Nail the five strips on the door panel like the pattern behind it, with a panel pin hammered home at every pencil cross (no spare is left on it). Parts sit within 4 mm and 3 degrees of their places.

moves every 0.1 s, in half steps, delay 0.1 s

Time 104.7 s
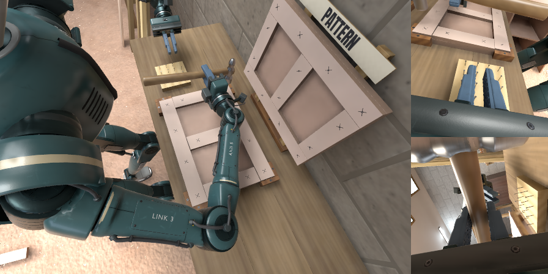C564 R514624375461502592499600497023e515614253 L478637410527544414405498469013e395582448

R540506506505500497500 L477560551510494501500
R535504507505500497500 L486560530506498503500
R527502506 L494544515
R514502502 L497524506
hold
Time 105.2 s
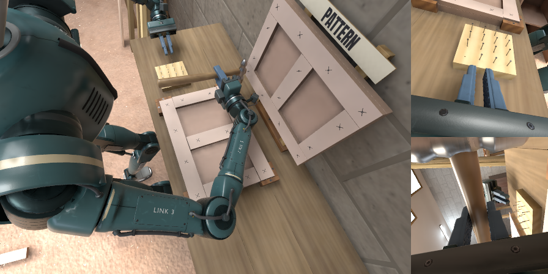C564 R522626377461500592500600500023e514615257 L474649418528548417406498467013e396584448

hold
R500498500
L503500496
L507502481498500498500
L511506465496500497500
L514510460
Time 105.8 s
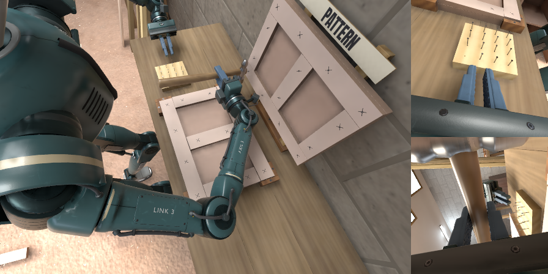C564 R522626377461500592500600500023e514615257 L475650415529547417406499467013e397585448

L514510460496500499500
L510508469
L507506481
L503504490
hold
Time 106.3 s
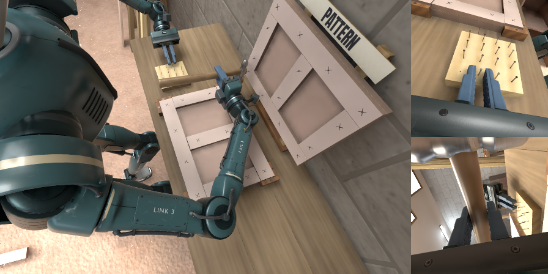C564 R522626377461500592500600500023e514615257 L478652407529545416406499467013e399586448

hold
L500500500500500500487
hold
hold
hold
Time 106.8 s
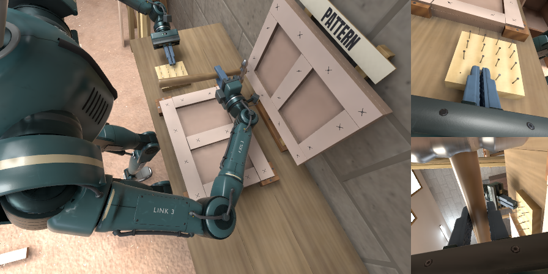C564 R522626377461500592500600500023e514615257 L478652407529545416406499467002e399586448

hold
hold
L498478500500500500507
L503456496
L522450487e502484502
L542460474
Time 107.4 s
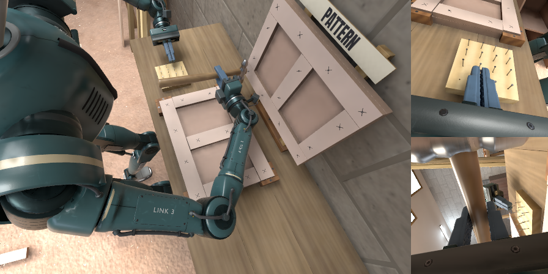C564 R522625377461500592500600500023e514615257 L481644405529545416406499467002e398584448

L568476461
L584490449
L594496447
L594500449500498498507
L599500455498498498500e595514485
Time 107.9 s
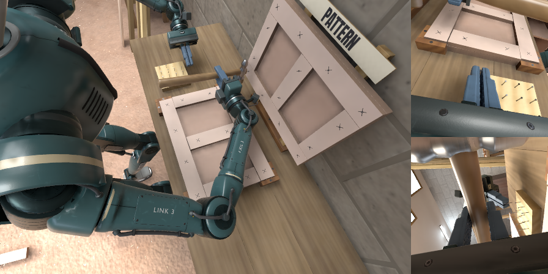C564 R522626377461500592500600500023e514615257 L502642393529545416406499467003e418588448

L600500464496498497500
L601500468496500497500
L594502465496500497500
L571506453496498497500
L546514444
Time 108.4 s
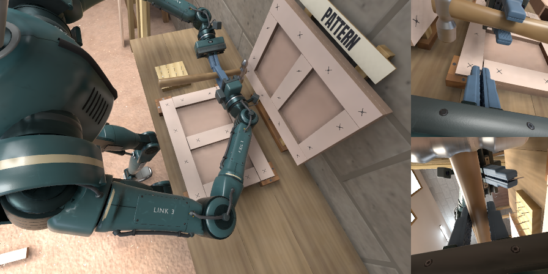C564 R522626377461500592500600500023e514615257 L527643383530542414406499467003e442593440

L522524457
L511530477
L503524492
L500516498
hold
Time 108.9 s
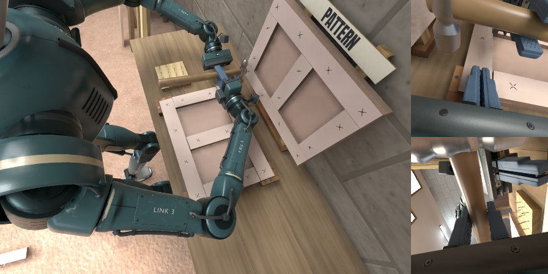C564 R522625377461500592500600500023e514615257 L531648377531541414406500466003e446597437

L498510502
L498510500
L496512499
hold
L498510502
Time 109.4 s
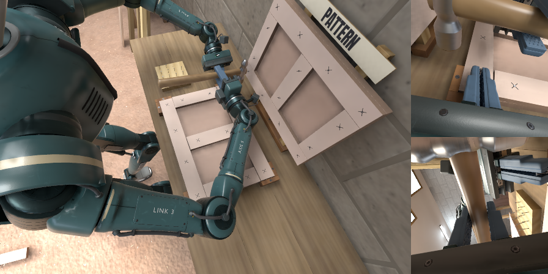C564 R522626377461500592500600500023e514615257 L531649377531541414406500466003e446598436

L498512502
L498512500
R500498500 L498512500502500502500
hold
hold
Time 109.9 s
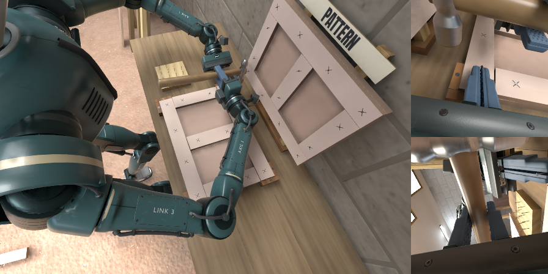C564 R522625377461500592500600500023e514615257 L531650377531541414406500466001e446598436

R482454497510494483500 L498504500504500503490
R462408495519488468500 L498504500508500503500
R452386493522486461500
R454420494514490470500 L498502500504500501500
R462574495481506509500
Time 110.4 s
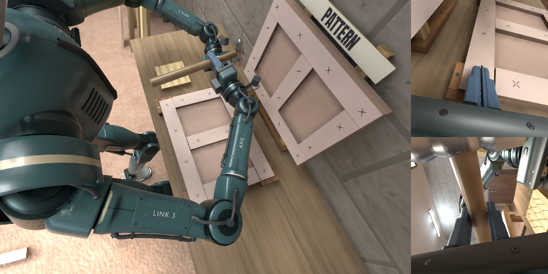C564 R512607376454500589523597512023e517609255 L531650377530544416406500466001e446597436

R473698494454518542500
R495556495490504511500
R514358502535486467500e519462509
R504454501508496487500
R484648496465514531500
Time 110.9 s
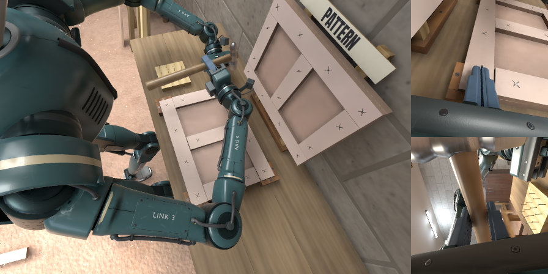C564 R511615375456504589519598505023e517609253 L530650377530545416406500466001e446597436

R497552495492504511500 L502502500
R514358500535486467500
R506454501508496487500
R484652496465514531500
R497550495492504511500
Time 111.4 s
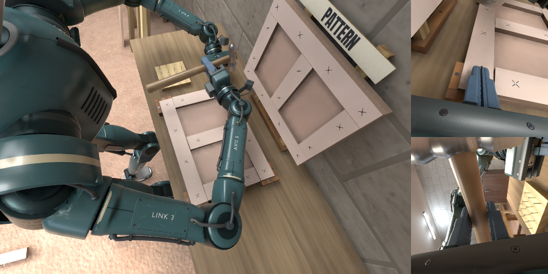C564 R510632374459508591506600494023e514614252 L531650377530544416406500466001e446597436

R512356500535486467500e519464507
R504458501508496487500e512478500
R484652496465514531500
R497552495492506513500
R514350502537486467500
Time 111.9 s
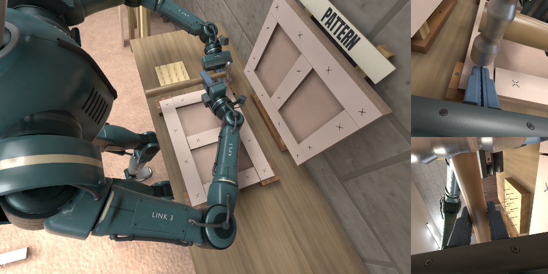C564 R510628374458505591509600498023e514615252 L531650377530545416406500466001e446597436

R508450503508496485500
R486646498465516533500
R490578488481514538500
R506406489516502512500
R547424509516498500500e512482516
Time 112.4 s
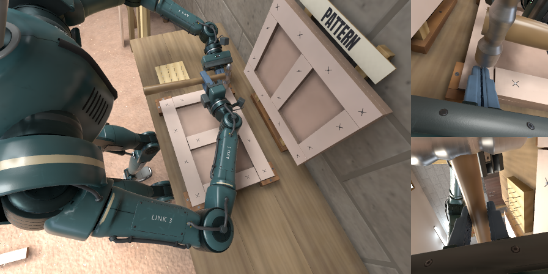C564 R511621373461501592502600500023e514614250 L531650377530544416406500466001e446597436

R577528525502500502500e505506553
R559556522e498514544
R523522509
R500500500
hold
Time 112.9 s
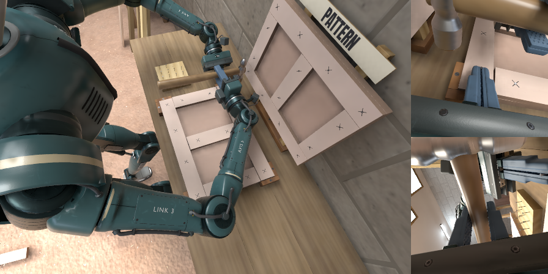C564 R522625377461500592500600501023e514615258 L531650377530544416406500466001e446597436

R500500500
hold
hold
R502498502
hold
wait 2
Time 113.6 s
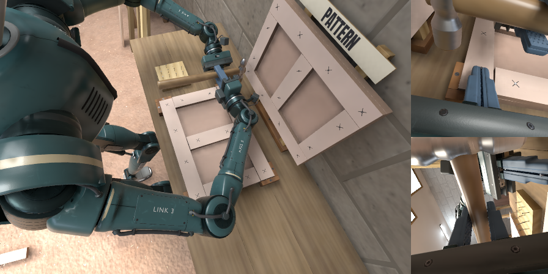C564 R522625377461500592500600500023e514615258 L531650377530544416406500466001e446597436

R465416491516492472500
R434368483523488453500
R440514483490500488500
R465680487457516536500
R492586485481512536500
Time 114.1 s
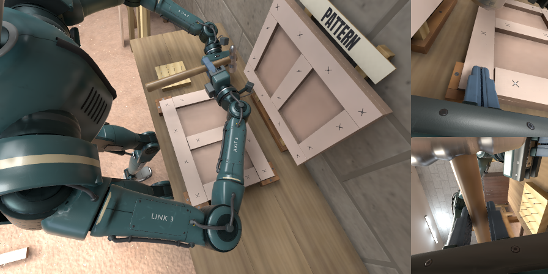C564 R510633374462509592502600491023e514614251 L531650377530545416406500466001e446597436

R514406486521502509500
R550420505
R575530527502498502500
R559556526
hold
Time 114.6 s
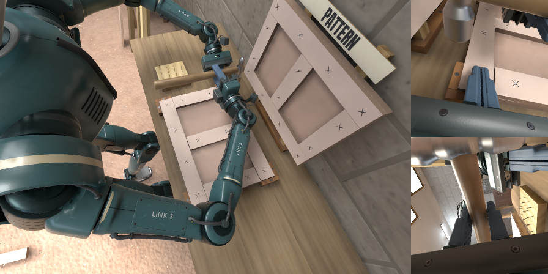C564 R522625376461499592499600500023e514616257 L531650377530544416406500466001e446597436

R500500500500502498500
hold
hold
hold
L500500500
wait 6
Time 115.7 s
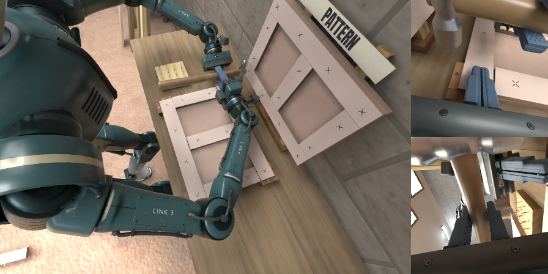C564 R522626376462500592499600500023e514616257 L531650377530545416406500466001e446596436

hold
L500500500500500500512
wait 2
R500498500
L497498504
L494496517
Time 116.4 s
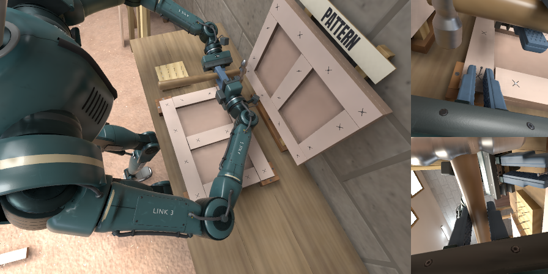C564 R522626376462500592499600500023e514616257 L531650377530545416406500466013e446596436

L485488532498502500500
L468474538492504499500
R496496501 L451462530486508496500
R484492500 L440454514479514493500
R472488498 L435448501475516494500
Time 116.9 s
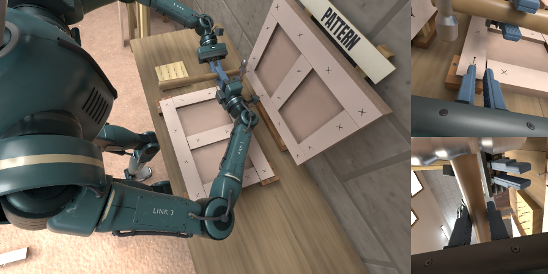C564 R522625376462500592499600500023e514616256 L522644384527538412405499470013e437596441

R458486498 L436450495475516494500
R454484498 L442454496477514495500
R460486498 L454466498482510496500
R472488498 L470476500488508496500
R484494500 L486488498
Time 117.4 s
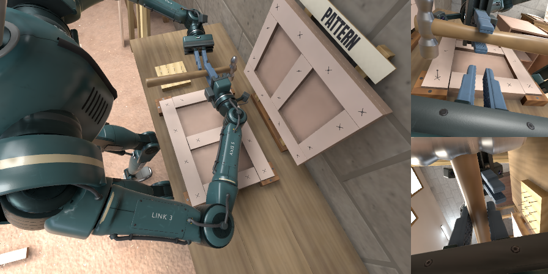C564 R511622376462500592499600500023e513616252 L507632383517517403402499482013e428596444

hold
R500498500 L500500500
hold
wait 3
R498496500
hold
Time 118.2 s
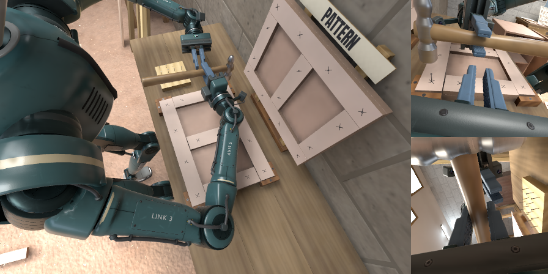C564 R510622376462500592499600500023e513616252 L507632383517517403401499483013e428596444

hold
R502488498505498495500
R511430491526492475500
R516402488540488463500
R496546497503500496500
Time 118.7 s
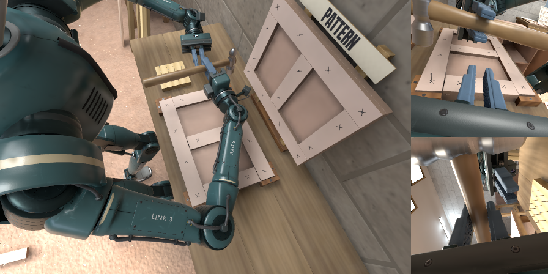C564 R512610375456491589515597517023e514616253 L507631383517517403401499483013e428596444

R477688509461516535500
R492550501490504511500
R518350490537486467500
R506456497508496489500e512480500 L498498500
R477654507463514531500e481528493
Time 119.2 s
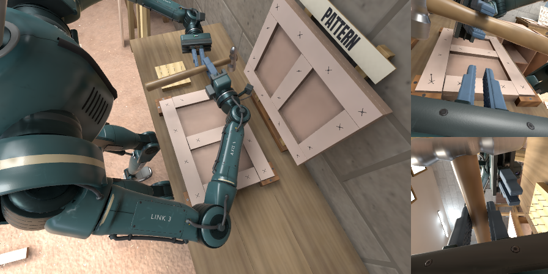C564 R512617375457494590511599511023e512617253 L507631383517517403401499483013e428596444

R494548499492504511500e490516497 Le502496500
R518354490537486467500e521470507
R506456499508496487500e510484501
R477652507464514529500e478532495
R494552499492504511500
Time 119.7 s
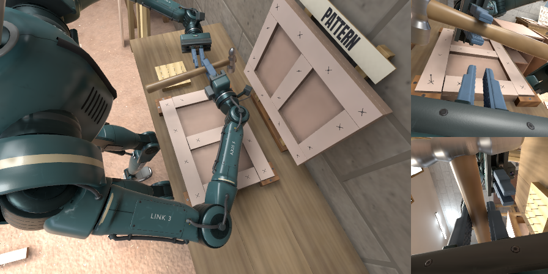C564 R510631375462499592502600502023e510621253 L507632383517517403401499483013e428595444

R519352491537486469500
R506448499510496487500
R476646511463514531500
R481606507467514532500
R496450501495504503500
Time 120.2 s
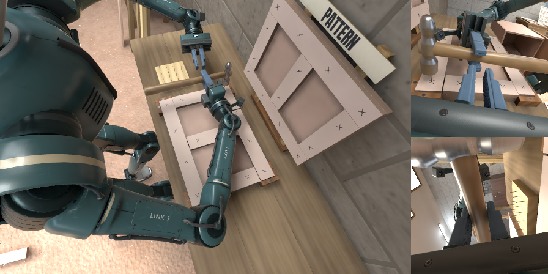C564 R510630376464501593498600499023e510622253 L507632383517517403401499483013e428596444

R504420499503498494500
R500466498
hold
hold
R504436488523492477500
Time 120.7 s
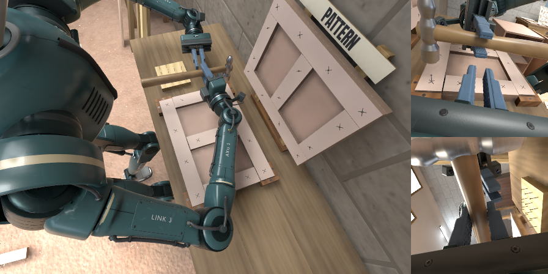C564 R510622376463500593500600500023e513617252 L507632383517517403401499483013e428596444

R505408478537486465500
R500548498500500500500e489518505
R493690519460514537500e476540513
R495554505490504511500
R504350482535488467500
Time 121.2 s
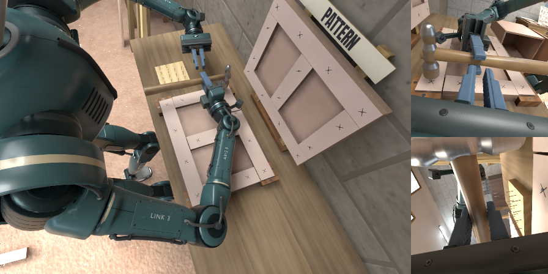C564 R510629375462498592502600503024e510621253 L507632383517517403401499483013e428596444

R501462494505496491500
R494648515464512529500
R495554503491502509500
R504352482537488469500
R501458494509498491500
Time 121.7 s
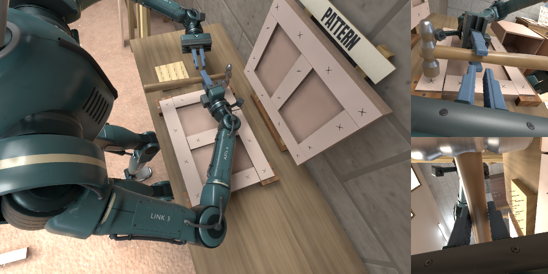C564 R511614374458492590512598515023e511619252 L507631383517517403401499483013e428595444

R492654517463512531500
R497550504491502509500e496508501
R504350482537488467500
R501460494507498491500
R492652515463512531500
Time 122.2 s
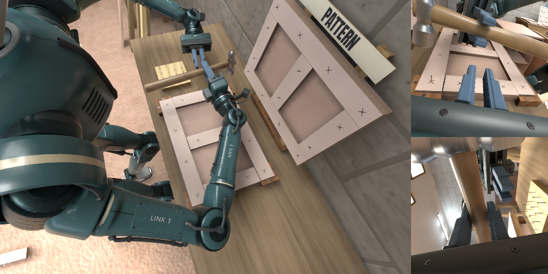C564 R510620374459495591510599510023e512619252 L507631383517517403401500483013e428595444

R497550504491502509500
R504354482537486469500
R503460494509498491500
R494652515463514531500
R497552504488504510500e496508501
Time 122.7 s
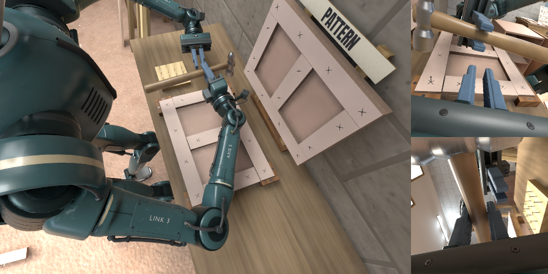C564 R510634375462501593500600499023e509623253 L507632383517517403401499483013e428596444

R504348482537486467500e521464491
R501454494510496489500e508486497
R494650517463514531500e484528512
R494602517
R500428502498502502500
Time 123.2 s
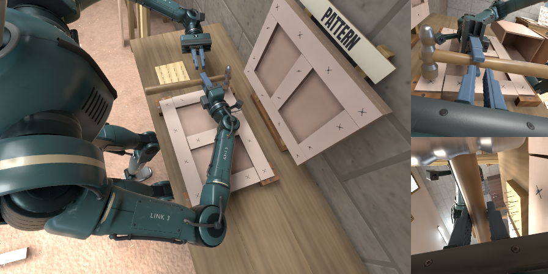C564 R510631376464503593497600496023e510621253 L507632383517517403401499483013e428596444

R501404494507498493500
R500458498
hold
hold
R487438478518488490500
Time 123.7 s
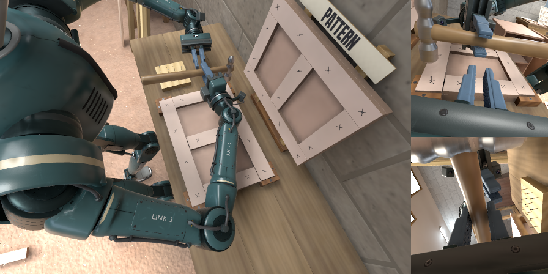C564 R510622376463501593500600499023e514616252 L507632383517517403401499483013e428596444

R479410465526482487500
R500550502488498512500
R518690541455514536500
R503548510491502509500
R483354465538488471500
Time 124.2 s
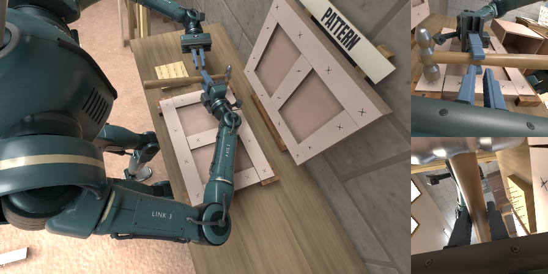C564 R509629376460501591493600496024e512619253 L507632384517517403401499483013e428596444

R495462489507498493500
R513654534460514527500
R505546511489502507500e501502508
R485350466538486471500e512470469
R496462487509498493500
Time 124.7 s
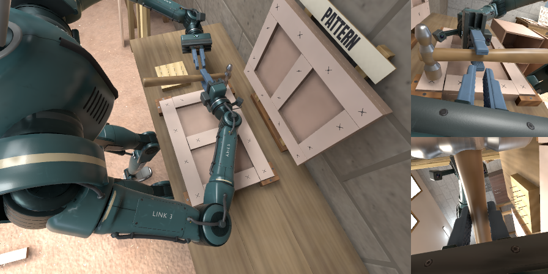C564 R508618373457496590500600505023e513616251 L507632383517517403401499483013e428596444

R514650532462514527500
R504552513489504509500
R482354467538486473500
R494464487507496493500
R513654534460514525500
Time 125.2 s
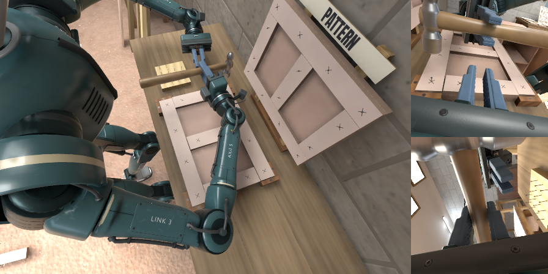C564 R508619373457497590500600503023e513616251 L506631383517517403401500483013e428595444

R506550513489504509500
R485350466540486473500e508474469
R494462487507496493500
R513652534460514525500
R505552511489504509500
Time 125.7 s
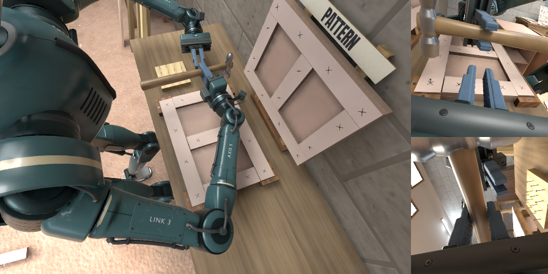C564 R510633376461504592492599492023e512618254 L507632383517517403401499483013e428595444

R483352463538486473500
R494460487509496493500
R513650534464514525500
R505548511493504509500
R483352463538486471500
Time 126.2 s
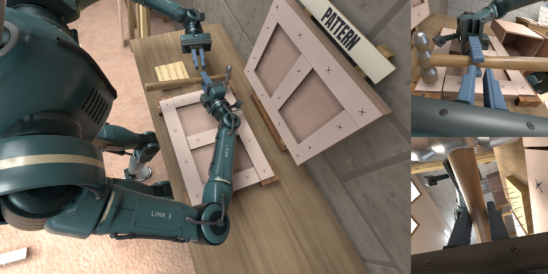C564 R509625375459498591496600500024e511620253 L507632384517517403401499483013e428595444

R494462487507496493500
R513652534460514525500e497516536
R504550513489504507500e501504508
R485348466538486471500e511474467
R494456487509496493500e506488489
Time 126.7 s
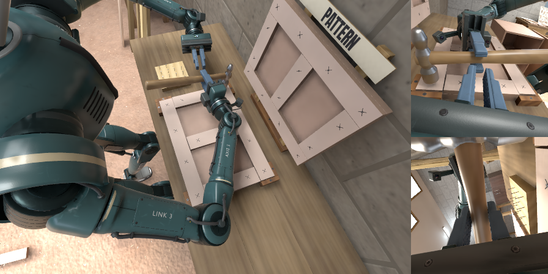C564 R508618373457496590500600505023e513616251 L507632383517517403401499483013e428596444

R515650536460514527500
R513598534466514524500
R498424502501502494500
R492396487508498489500
R497456495505498493500
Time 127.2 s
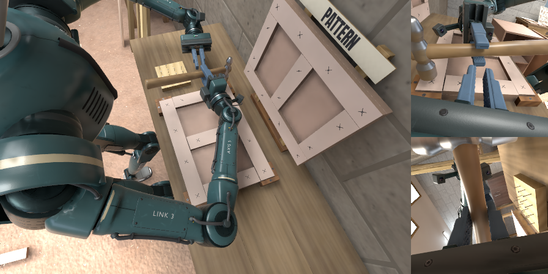C564 R509621376462505592494600492023e516611252 L507631383517517403401499483013e428596444

R500498500
hold
R499488494505500497500
R495448465522498489500
R494434443532498484500
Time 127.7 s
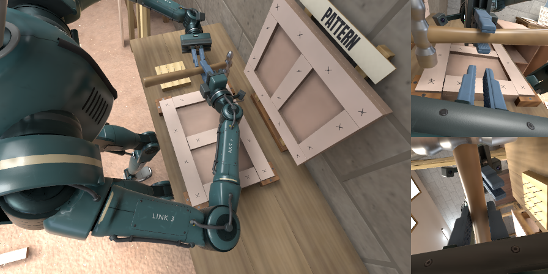C564 R509616373461500592497600499023e515613249 L507632383517517403401499483013e428596444

R506572487491508507500
R517696537451516530500
R502550512489504507500
R487352464540490473500
R495464489507498495500
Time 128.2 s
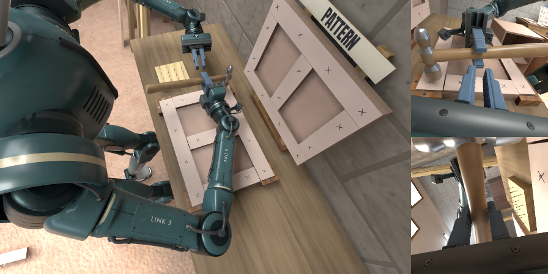C564 R509618370463498593498600502023e512616246 L507632383517517403401499483013e428596444

R511652536460512523500
R502544512491502507500e501504510
R487354464538488475500e503480466
R496458487507496493500e506486489
R511654536460512523500e502512543
